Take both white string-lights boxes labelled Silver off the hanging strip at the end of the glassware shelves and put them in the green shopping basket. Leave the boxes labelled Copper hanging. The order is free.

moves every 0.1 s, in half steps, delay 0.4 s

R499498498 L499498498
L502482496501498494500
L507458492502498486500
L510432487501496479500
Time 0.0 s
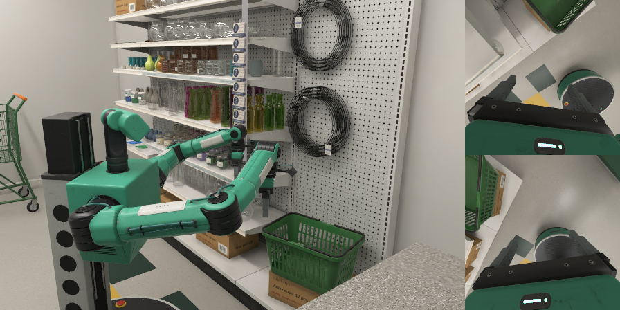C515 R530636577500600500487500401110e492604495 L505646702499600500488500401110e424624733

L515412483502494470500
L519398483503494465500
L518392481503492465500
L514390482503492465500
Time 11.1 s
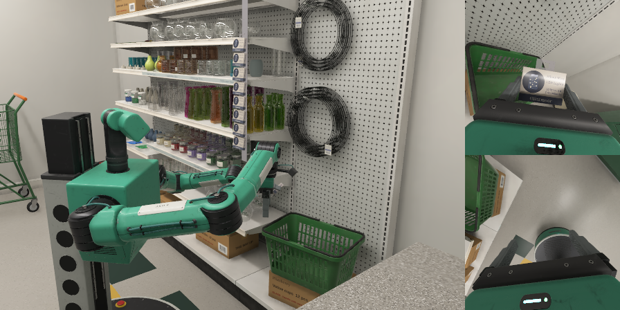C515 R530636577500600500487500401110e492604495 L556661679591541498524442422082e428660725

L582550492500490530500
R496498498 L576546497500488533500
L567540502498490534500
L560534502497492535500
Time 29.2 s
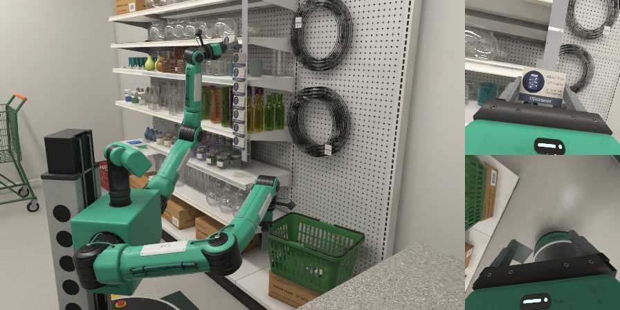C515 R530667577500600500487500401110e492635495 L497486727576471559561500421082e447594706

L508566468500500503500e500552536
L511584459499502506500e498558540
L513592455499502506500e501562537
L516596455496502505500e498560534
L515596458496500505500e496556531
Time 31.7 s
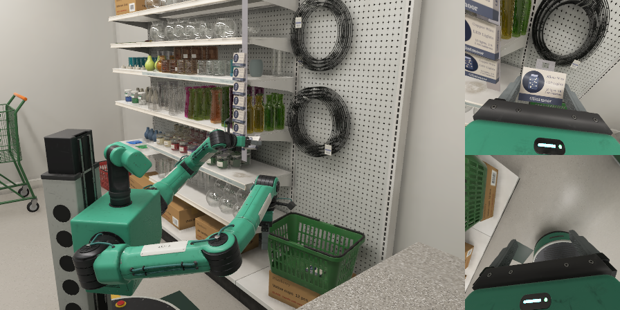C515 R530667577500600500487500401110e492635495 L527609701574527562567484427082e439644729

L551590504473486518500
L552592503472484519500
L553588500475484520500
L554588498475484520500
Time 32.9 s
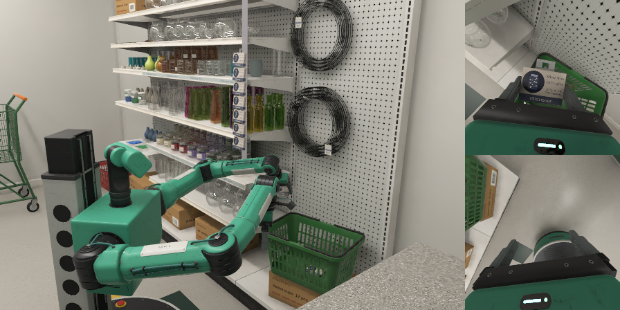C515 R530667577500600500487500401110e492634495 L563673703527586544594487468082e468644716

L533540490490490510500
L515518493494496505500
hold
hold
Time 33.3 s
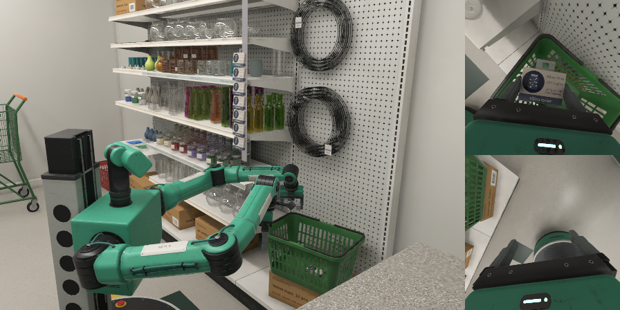C515 R530667577500600500487500401110e492634495 L576691701508594532598498483082e482648704

hold
L500496500
hold
L499508498501500502500
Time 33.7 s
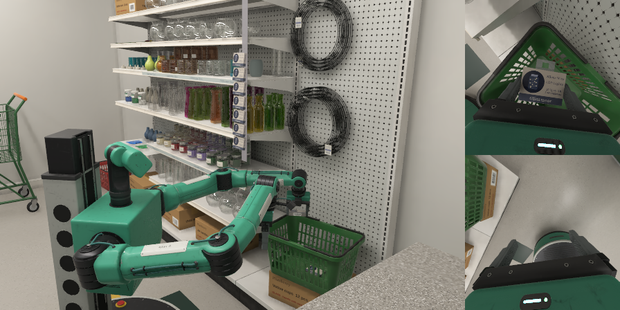C515 R530667577500600500487500401110e492634495 L579695700503596528599501486082e485649701

L499530498500500503500
L499556498498500504500
L499578498498500507500e515526486
L498592501498500507500
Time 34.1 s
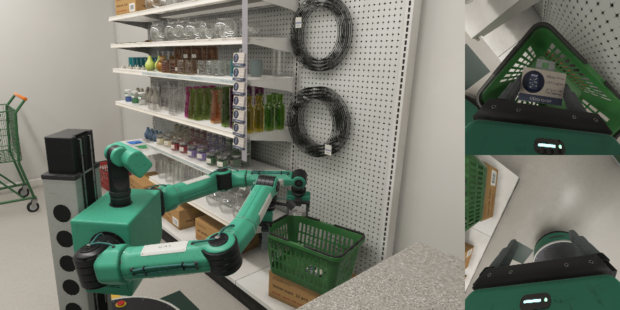C515 R530667577500600500487500401110e492634495 L579695700503596529599501486082e486649701

L498596501498500507500
L499598498
L499598498500500503500
L497596500500498503500
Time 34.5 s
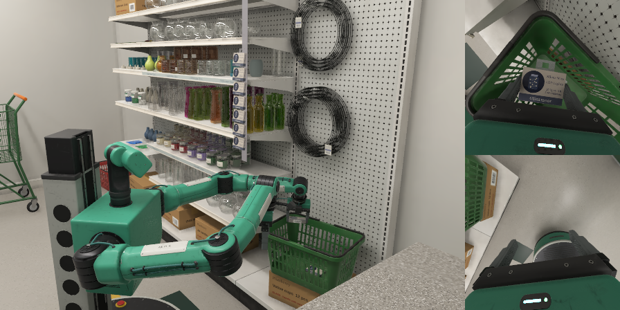C515 R530667577500600500487500401110e492635495 L579710700499596527599505486082e488655698

L499598498e514544469
L499594498
L499586498
L497572500
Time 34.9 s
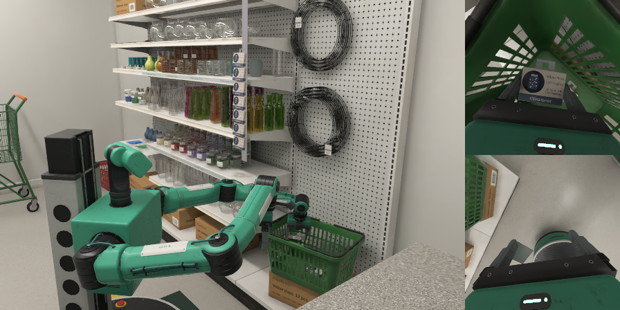C515 R530667577500600500487500401110e492634495 L579733701495596526599509486082e490666694

L497550500
L499532498
L499524498
L499516498500500500515
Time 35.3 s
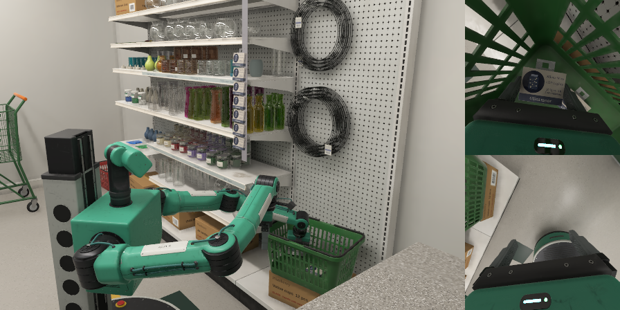C515 R530667577500600500487500401110e492634495 L579754701494596526599510486082e493675688

hold
L497498500
L497496500
hold
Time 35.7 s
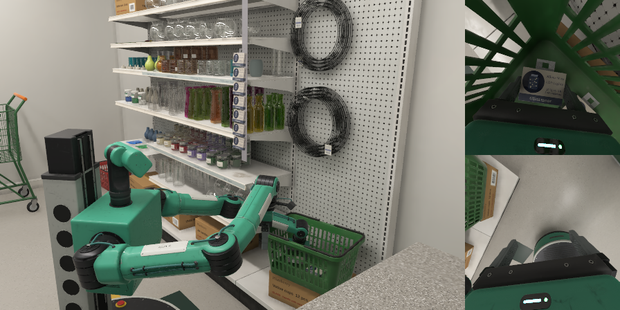C515 R530667577500600500487500401110e492634495 L579762700494596526599509486082e494679685

hold
hold
hold
hold
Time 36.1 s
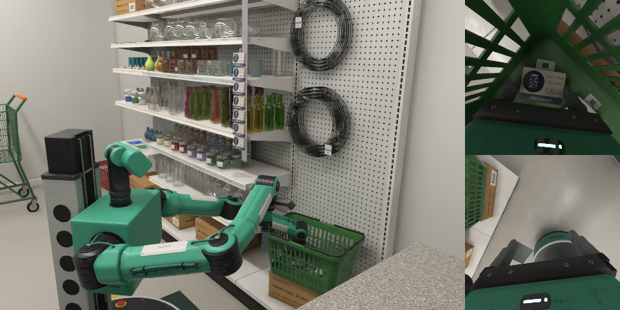C515 R530667577500600500487500401110e492634495 L579762700494596526599509486097e494679685

hold
L500496500
hold
L500496500
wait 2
L497470500
L497442500
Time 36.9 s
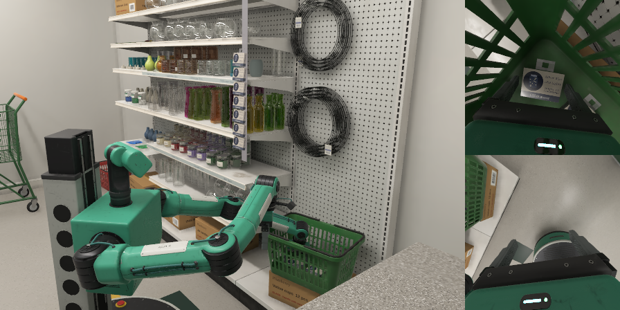C515 R530667577500600500487500401110e492634495 L580762701494596526599509486097e494679684

L497414500e492456529
L499400498e491448527
L499390498e494450522
L499388498e495452516
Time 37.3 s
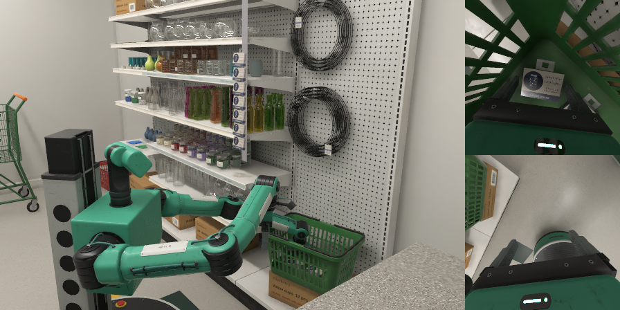C515 R530667577500600500487500401110e492634495 L580758701495596526599509486097e493676687

L498386501
L497386500
L497388500
L495388496
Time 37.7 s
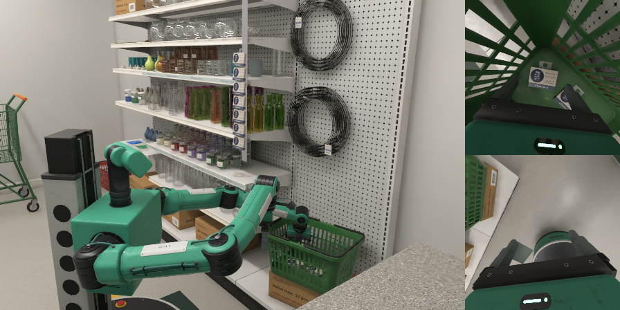C515 R530667577500600500487500401110e492635495 L580736701495596526599509486097e491664694

L481390492e489452511
L465398487500500500513
L446412479
L435430474
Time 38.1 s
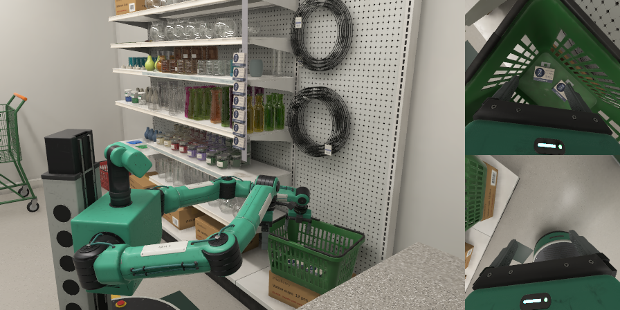C515 R530667577500600500487500401110e492635495 L579712701495596526599509486097e489655697

L443452478
L458472485
L478488491
hold
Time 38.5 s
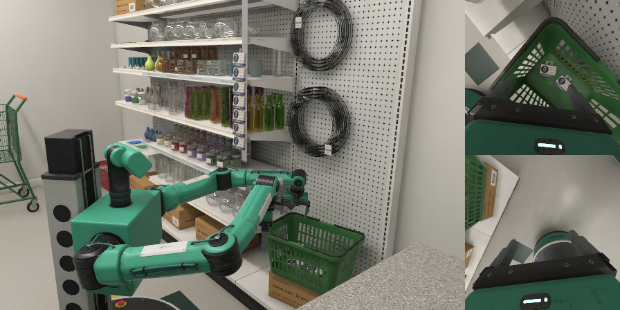C515 R530667577500600500487500401110e492635495 L571691697495596526599509486110e481647705

hold
L499498498
hold
hold
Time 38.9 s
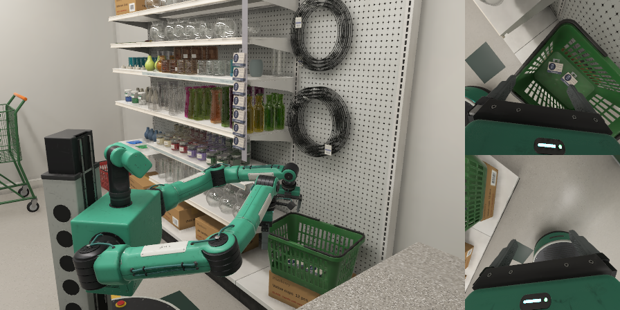C515 R530667577500600500487500401110e492635495 L563686695495596526599509486110e478646708

hold
hold
hold
hold
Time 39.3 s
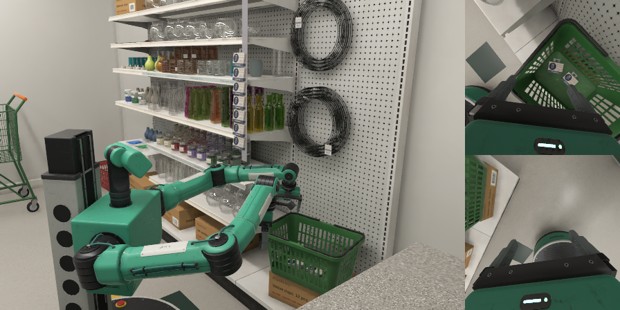C515 R530667577500600500487500401110e492635495 L563686695495596526599509486110e478646708

hold
hold
hold
hold
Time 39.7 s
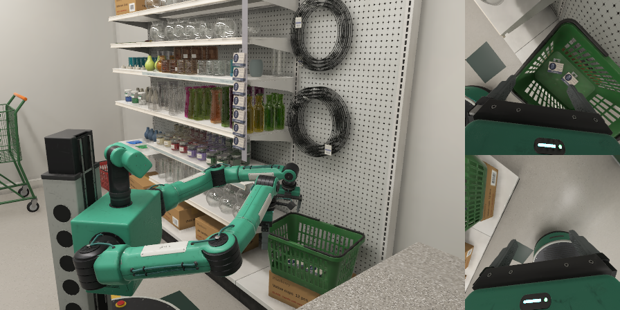C515 R530667577500600500487500401110e492635495 L563686695495596526599509486110e478646708

done
